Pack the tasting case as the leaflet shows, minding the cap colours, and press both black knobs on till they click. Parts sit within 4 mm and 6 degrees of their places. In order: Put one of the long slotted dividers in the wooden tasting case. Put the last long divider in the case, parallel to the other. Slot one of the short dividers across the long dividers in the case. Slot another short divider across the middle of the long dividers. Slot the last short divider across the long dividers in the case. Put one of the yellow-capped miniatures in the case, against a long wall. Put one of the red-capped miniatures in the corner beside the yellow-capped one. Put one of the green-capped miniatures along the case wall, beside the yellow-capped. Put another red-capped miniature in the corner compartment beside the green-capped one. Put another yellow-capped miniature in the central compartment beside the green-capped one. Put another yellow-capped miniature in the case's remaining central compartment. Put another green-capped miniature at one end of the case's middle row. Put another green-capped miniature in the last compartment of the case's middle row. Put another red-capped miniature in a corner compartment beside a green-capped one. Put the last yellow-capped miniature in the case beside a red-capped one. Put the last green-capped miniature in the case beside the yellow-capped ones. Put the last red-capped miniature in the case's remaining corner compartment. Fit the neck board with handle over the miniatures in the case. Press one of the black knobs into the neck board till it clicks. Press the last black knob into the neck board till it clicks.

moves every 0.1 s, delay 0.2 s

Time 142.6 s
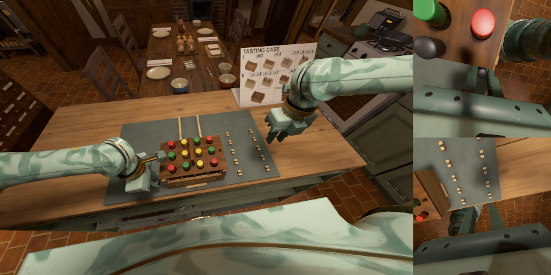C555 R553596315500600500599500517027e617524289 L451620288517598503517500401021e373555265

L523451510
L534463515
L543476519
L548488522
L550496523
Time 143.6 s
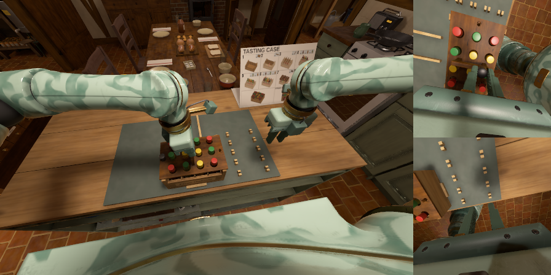C555 R553597315500600500599500517027e617524289 L490595306516599502517499401021e412540297

L536522516
L522520510
L509516504
L502510501
hold
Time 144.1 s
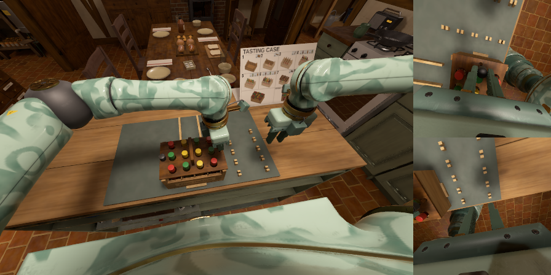C555 R553597315500600500599500517027e617524288 L508605314517599502517499401021e428548300

hold
hold
L501500500501500500500
L502500501
L502501501
L501503500
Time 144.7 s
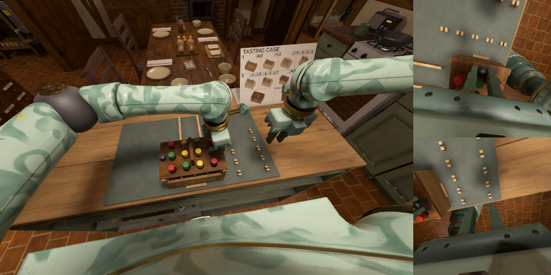C555 R553597315500600500599500517027e617524289 L509607315517598503517500401021e429549300

L500506500
L499508499
L499509499
hold
hold
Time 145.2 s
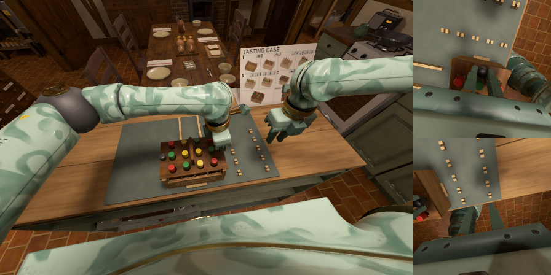C555 R553597315500600500599500517027e617524289 L509607315518598504517501401021e429549300

L499505499
L499502500
L499500500
L499497499
L500497499
hold
